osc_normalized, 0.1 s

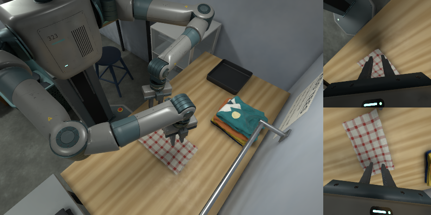R 654 67 883, 1 -1 -100, 46 89 0, 32. L 465 123 870, 2 -16 -99, 49 86 -13, 32. Base. Camera 823 -219 1608, -39 42 -82, 74 67 0

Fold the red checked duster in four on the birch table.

[-0.060, -0.045, 0.014, 0.024, -0.012, -0.104, 0.51, -0.008, 0.000, 0.006, -0.001, -0.018, -0.098, 0.51, 0.000, 0.000, 0.000]
